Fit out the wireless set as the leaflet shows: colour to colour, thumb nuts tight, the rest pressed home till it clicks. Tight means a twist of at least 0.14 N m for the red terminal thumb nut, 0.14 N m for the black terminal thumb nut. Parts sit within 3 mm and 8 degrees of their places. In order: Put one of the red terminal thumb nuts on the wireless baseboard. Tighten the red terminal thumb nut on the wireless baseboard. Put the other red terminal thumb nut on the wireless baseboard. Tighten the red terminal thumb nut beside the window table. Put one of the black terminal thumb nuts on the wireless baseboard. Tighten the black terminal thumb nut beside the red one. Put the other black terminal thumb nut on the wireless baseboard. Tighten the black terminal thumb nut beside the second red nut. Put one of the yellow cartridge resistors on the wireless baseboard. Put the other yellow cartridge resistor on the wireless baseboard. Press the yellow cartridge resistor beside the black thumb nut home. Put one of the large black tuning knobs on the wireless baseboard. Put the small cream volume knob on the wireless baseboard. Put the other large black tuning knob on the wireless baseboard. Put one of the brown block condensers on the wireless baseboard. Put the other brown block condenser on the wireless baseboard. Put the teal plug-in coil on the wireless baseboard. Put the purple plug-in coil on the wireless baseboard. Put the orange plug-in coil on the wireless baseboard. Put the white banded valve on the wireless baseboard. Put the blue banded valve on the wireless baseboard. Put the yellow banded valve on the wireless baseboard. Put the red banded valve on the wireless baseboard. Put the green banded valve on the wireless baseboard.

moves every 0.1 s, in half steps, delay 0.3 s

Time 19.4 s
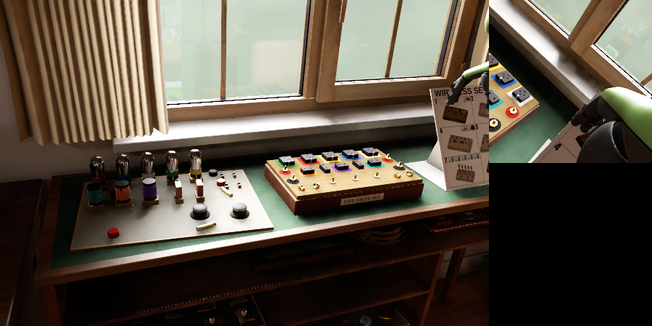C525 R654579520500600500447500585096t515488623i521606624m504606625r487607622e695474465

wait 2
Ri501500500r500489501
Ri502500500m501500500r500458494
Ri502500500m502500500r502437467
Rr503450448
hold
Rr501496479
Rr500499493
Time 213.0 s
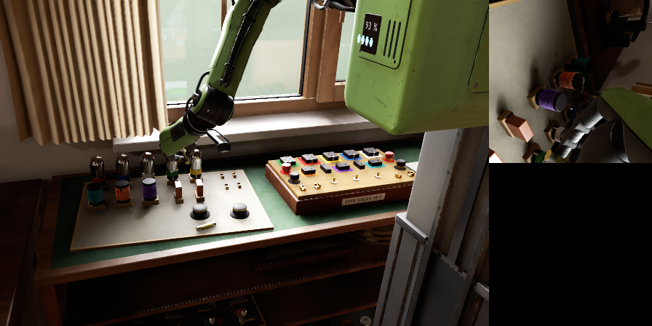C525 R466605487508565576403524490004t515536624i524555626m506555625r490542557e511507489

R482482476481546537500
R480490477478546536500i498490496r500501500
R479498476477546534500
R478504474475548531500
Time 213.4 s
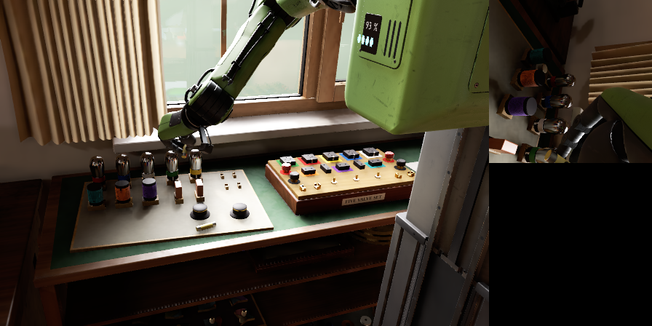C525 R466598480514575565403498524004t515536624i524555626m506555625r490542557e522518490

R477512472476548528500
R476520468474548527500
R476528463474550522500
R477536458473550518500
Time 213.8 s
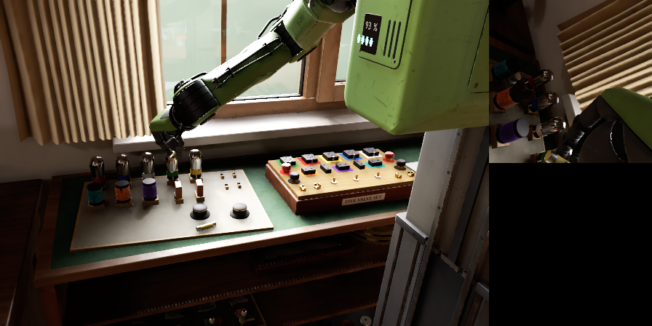C525 R461598474513588545421482558004t515536624i524555626m506555625r490543557e528536484

R480538456476544514500
R483536456479538509500
R490526466486526504500
R496512483494510502500t503513496m500497499
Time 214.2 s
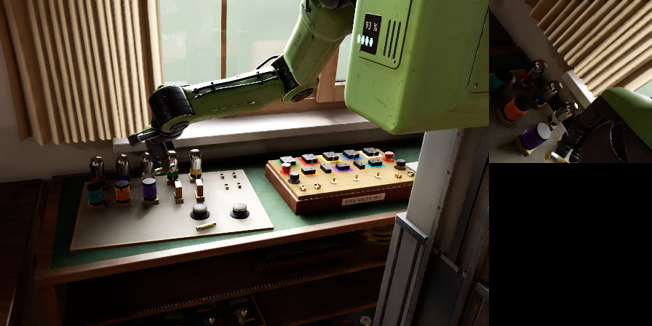C525 R456604465511597522451486586004t515536624i524555626m506555625r490543557e527554471

hold
hold
hold
hold
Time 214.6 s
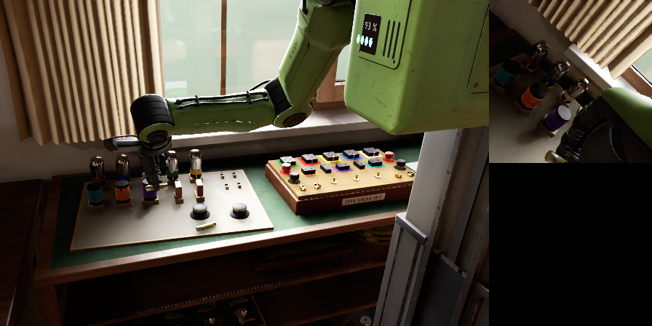C525 R453610457509599509470495595004t515536624i524555626m506555625r490543557e524563461

B499500500
B494500500
B487500500
R503498501 B480500500
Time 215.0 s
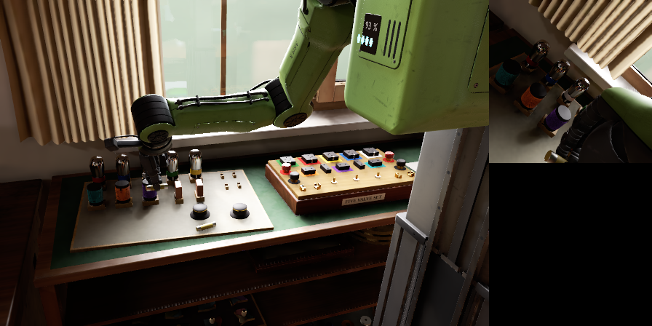C525 R453610457509599508470495595004t515536624i524555626m506555625r490543557e524563462

B474500499
B468500499
B462500500
B456500500
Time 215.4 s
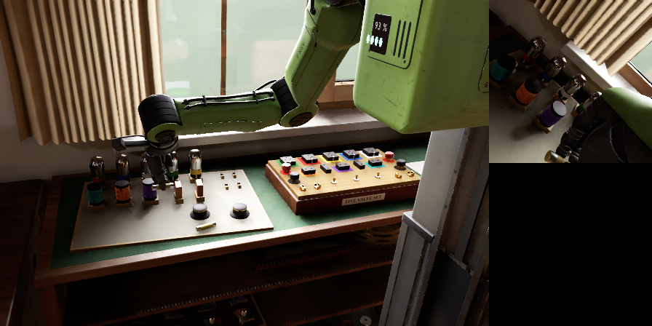C525 R458610459510599509469495595004t515536624i524555626m506555625r490543557e529563463

B451500500
Rt504513496 B446500500
B441500500
B438500500
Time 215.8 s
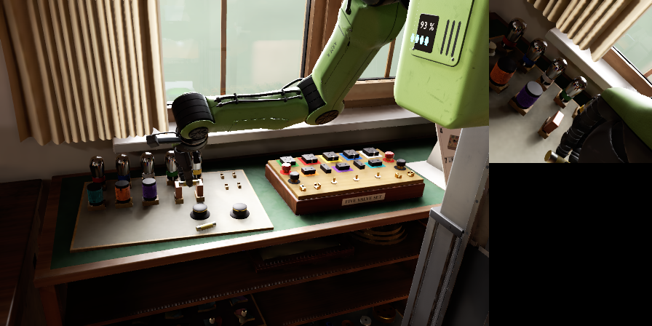C525 R473610464510599509470495595004t515536624i524555626m506555625r490543557e544563468

B435500500
B432500500
B430500500
B429500499
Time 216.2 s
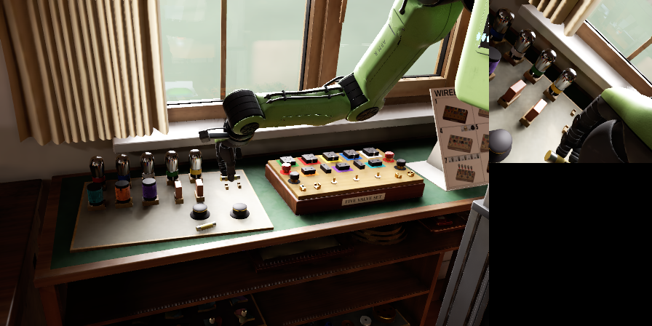C525 R497610472509599509470495595004t515536624i524555626m506555625r490543557e568563476

B428500499
B427500500
B428500500
B430500500
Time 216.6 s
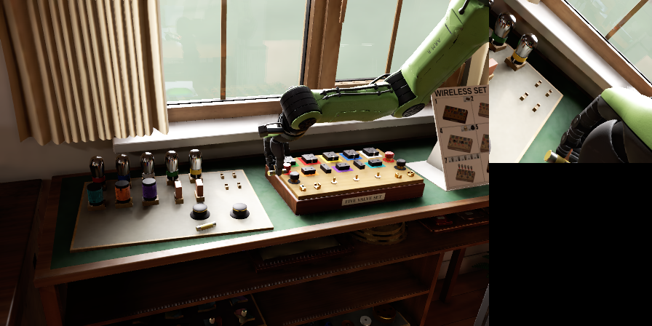C525 R526610481509599509470495595004t515536624i524555626m506555625r490543557e597563485

B431500500
B433500500
B436500499
B440500499
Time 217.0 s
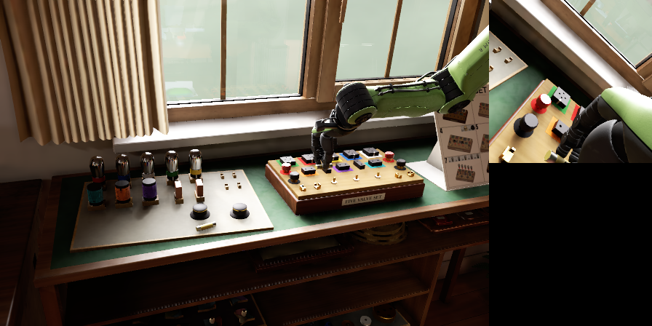C525 R557610491509599508470495595004t515536624i524555626m506555625r490543557e627563495

B444500500
B449500500
B454500500
B459500500
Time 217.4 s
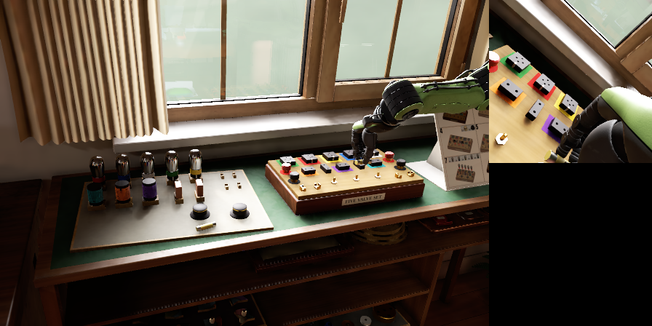C525 R584610500509599508470495595004t515536624i524555626m506555625r490543557e654563504

B464500500
B471500500
B477500500
B484500500
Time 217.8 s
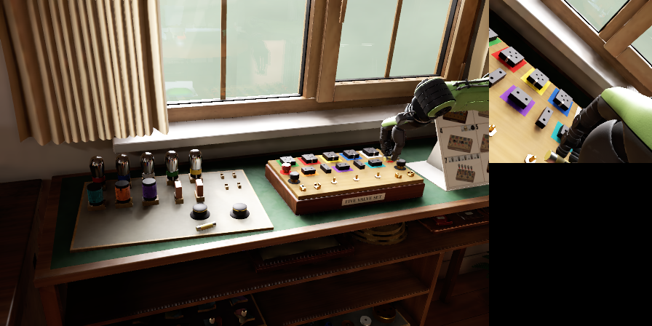C525 R603610506509599508470495595004t515536624i524555626m506555625r490543557e674563510

B491500500
hold
hold
R498518501497504499500
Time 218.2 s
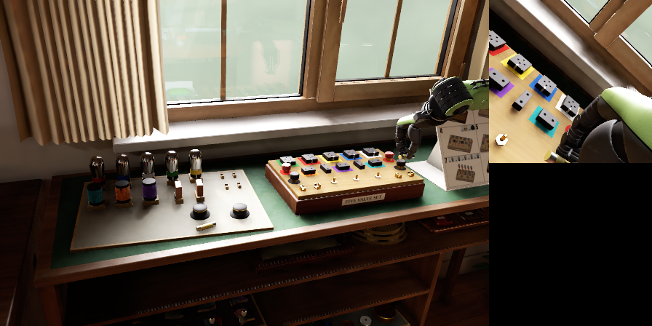C525 R613610510509599508470495595004t515536624i524555626m506555625r490543557e684563514

R502536503496508501500
R505544504496508501500
R504540502494506499500
R500524500
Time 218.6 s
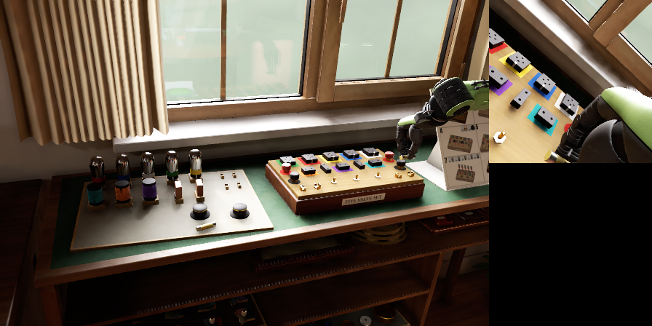C525 R614611510510599508471495596004t515536624i524555626m506555625r490543557e685563513

hold
R500500500
hold
hold
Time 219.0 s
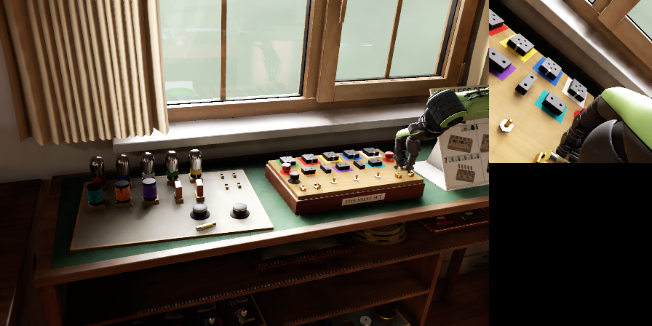C525 R614619510510599504475499597004t515536624i524555626m506555625r490543557e685565511

hold
hold
R499502498500502500500
R500508500
R500510500499500498500
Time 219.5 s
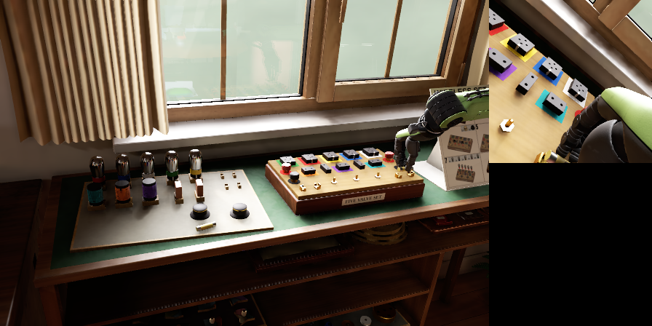C525 R614620510510599504475499597004t515536624i524555626m506555625r490543557e685565511

R500508500
R499506498498500501500
R500508500
R500510500
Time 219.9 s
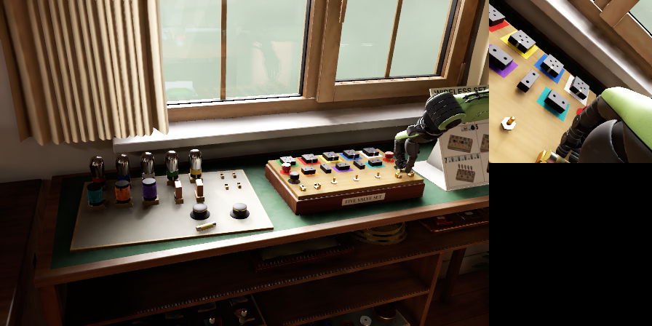C525 R614621510511599503476500597004t515536624i524555626m506555625r490543557e685566510

R500512500
R500514500499500498500t505513496i497490496
R500514500
hold
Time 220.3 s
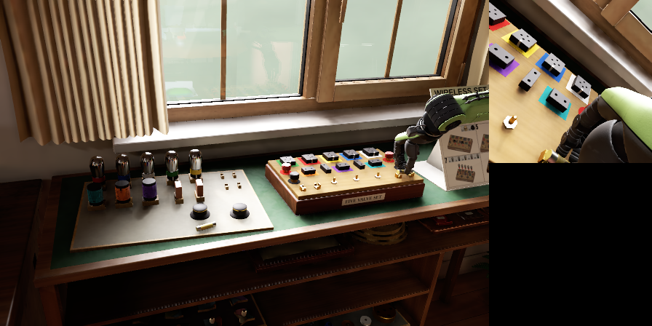C525 R614622510510599502476500597004t515536624i524555626m506555625r490543557e685566510

R501514502t502513496i499492498m500495498
hold
R501514502
Rt503514495i498492496
hold
R501506502
R501498502500500500500
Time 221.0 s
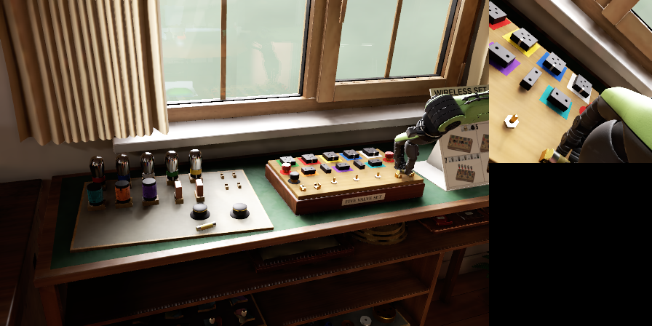C525 R614622510510599502476500597004t514536624i524555626m507555625r490543557e685566509

R501496502
R500496500500500500500
R500496500
hold
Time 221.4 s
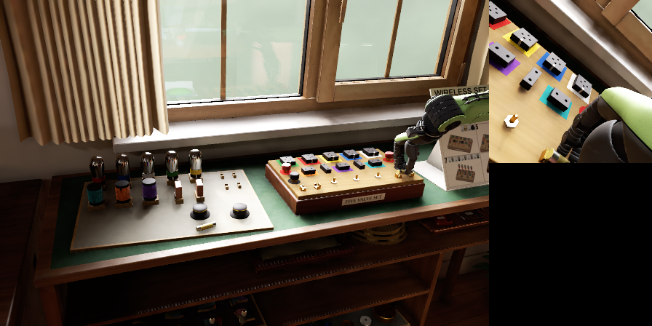C525 R614622510510599502476500597004t514536624i524556626m507555625r490543557e685566510

Rt502514495i498491497m499494497r500500499
hold
hold
hold
